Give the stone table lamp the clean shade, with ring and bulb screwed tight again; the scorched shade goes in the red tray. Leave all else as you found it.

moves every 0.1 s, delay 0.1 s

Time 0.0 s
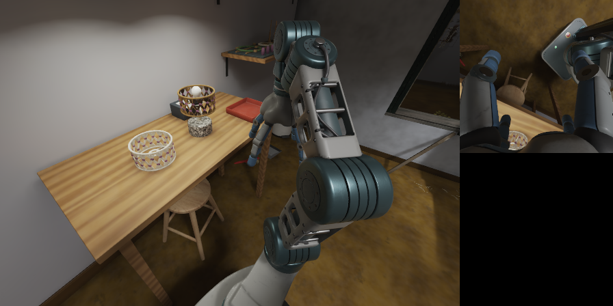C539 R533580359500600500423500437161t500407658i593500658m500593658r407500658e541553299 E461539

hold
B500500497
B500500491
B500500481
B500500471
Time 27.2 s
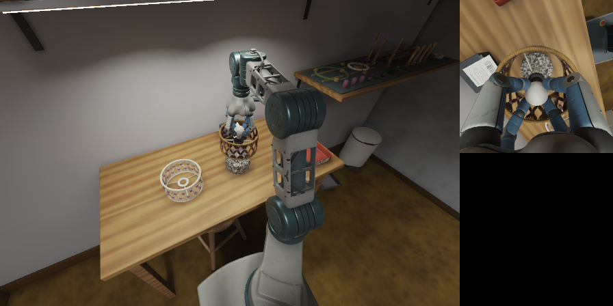C545 R510619406500600501453500412038t500472657i528500657m500529657r471500657e535556338 E482545

hold
hold
R500499500
hold
Rt500508497i487500495m500487495r513500495
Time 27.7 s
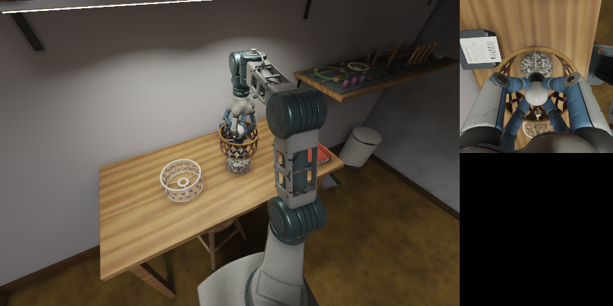C545 R510619406500600500463500407038t500472657i528500657m500529657r471500657e535556338 E482545

R500499500500502500500t500499500i499500500m500499500r499500500
R500499500500505500500t500498500i502500500m500502500r498500500
R499500500500508500500t500496500i504500500m500504500r496500500
R499500500500519500500t500496500i504500500m500504500r496500500
R500500500500536500500
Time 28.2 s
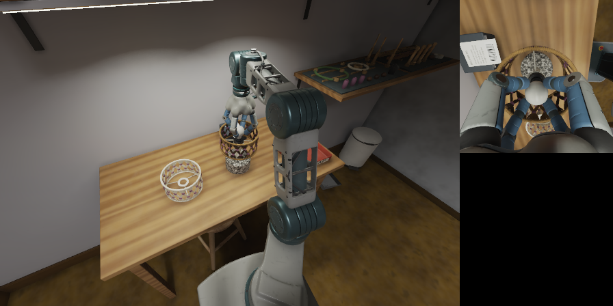C545 R510619406500600501454500411045t500469657i531500657m500532657r468500657e535556338 E482545

R500500500500549501500t500498500i502500500m500502500
R500500500500553501500t500498500i502500500
R500500500500554500500i502500500m500501500r499500500
R500500500499554500500t500498500m500501500r499500500
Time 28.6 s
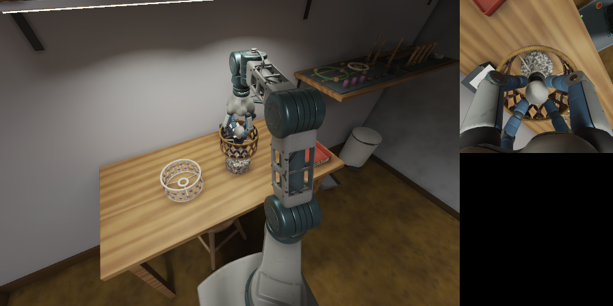C545 R510619406499600501408500461050t500466657i534500657m500535657r466500657e533555337 E482545

R500500500499554500500m500501500
R501500500500554500500i501500500r499500500
R500500500500554500500
R500500499500554501500
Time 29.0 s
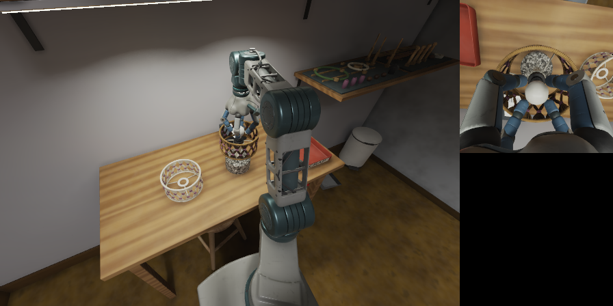C545 R510619406500600501408499539053t500464657i535500657m500535657r465500657e530554336 E482545

R500500500500554501500
R500499500500554500500e496499500
R499500500499554500500
R500500500499553501500
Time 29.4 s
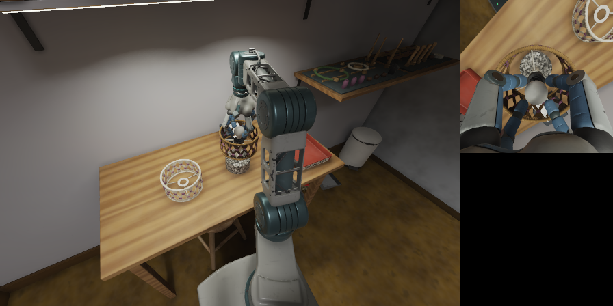C545 R510619406500600501463499593053t500464657i536500657m500536657r464500657e528554336 E482545

R500500500500553501500
R500500500500554500500
R500500500500554500500
R500500500500554500500
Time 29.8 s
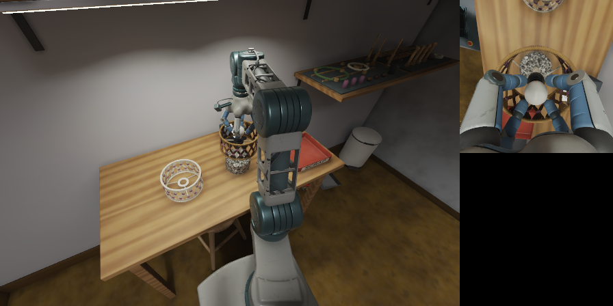C545 R510619406500600501540500592053t500464657i536500657m500536657r464500657e525553335 E482545

R500499500500554500500
R500499500500554501500
R500500500500554501500
R500500500500554500500
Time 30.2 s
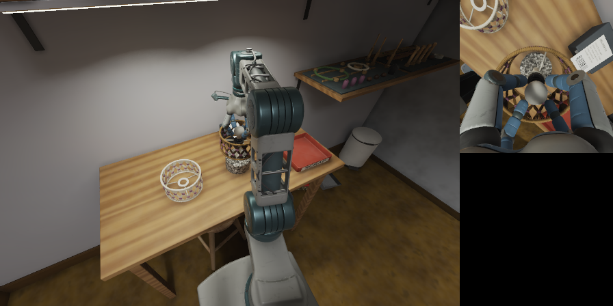C545 R510619406499600501596501527053t500464657i536500657m500536657r464500657e522553334 E482545

R500500500499553500500
R500500500500553500500
R501500500500554500500
R500500499500554500500
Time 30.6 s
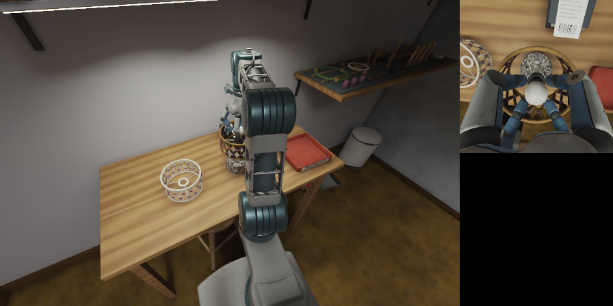C545 R510619406500600501587501451053t500464657i536500657m500536657r464500657e518553334 E482545

R499500500500542500500
R500500500500521500500
hold
R500500500
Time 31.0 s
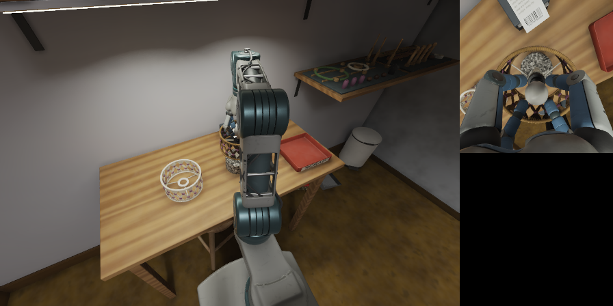C545 R510619406500600501562501422053t500464657i536500657m500536657r464500657e517553334 E482545

R499500500500500500500
hold
hold
R501500500500499500500t500505500i495500500m500495500r504500500
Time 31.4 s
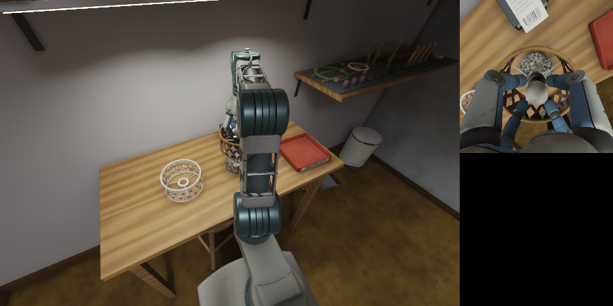C545 R510619406500600501562501421053t500464657i536500657m500536657r464500657e516553334 E482545

R500500500500498500500t500509500
R500500500500498500500t500504500m500495500r504500500
R500500500500498500500t500504500i495500500m500495500r504500500
R500500500500498500500t500499500i495500500m500499500r504500500
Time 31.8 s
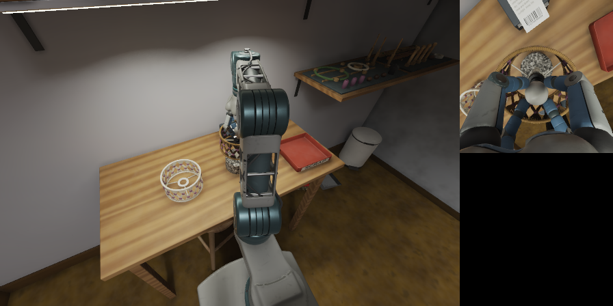C545 R510619406500600501564501423043t500470657i531500657m500531658r468500657e517553334 E482545

R500500500500494500500r504500500
R500500500500476500500t500504499i493500498m500492497r506500498
R500500500500457500500t500513495i480500491m500478491r519500492e510500501
R500500500500448500500t500521490i469500483m500467483r530500484
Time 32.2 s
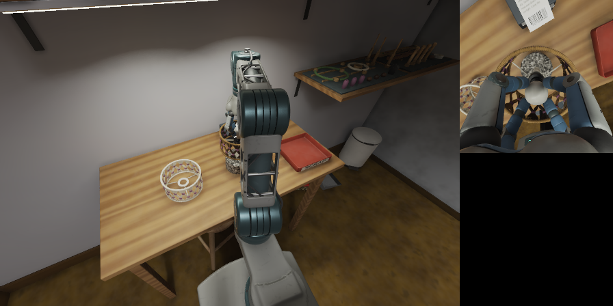C545 R510619406500600501580501440041t500471657i530500658m500530657r470500657e518553334 E482545

R500499500500446500500t500519491m500469484
R500499500501445500500t500517492i472500485m500472485r527500486
R500499500501445500500t500516493i473500486m500472486r526500487
R500499500500446500500
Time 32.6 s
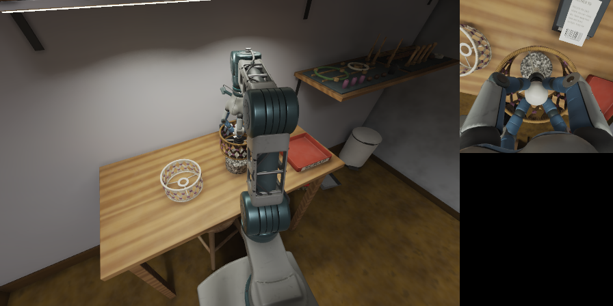C545 R510619406500600501599500515038t500472656i528500657m500529657r472500657e522553334 E482545

R500499500500446500500i474500486m500473486
R500499500500445500500
R500499500500445500500
R500499501500445500500
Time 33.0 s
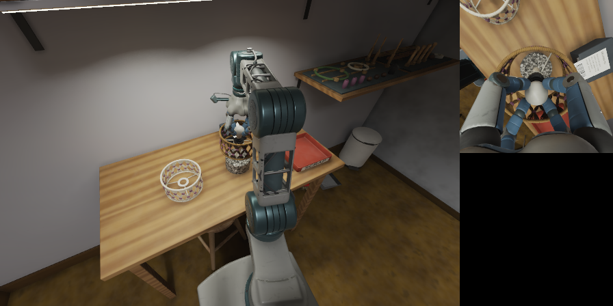C545 R510619406500600501558500581038t500472656i528500657m500529657r471500657e525553335 E482545

R500499501501446500500
R500499500501446500500
R500499501500446500500
R500499501500445500500
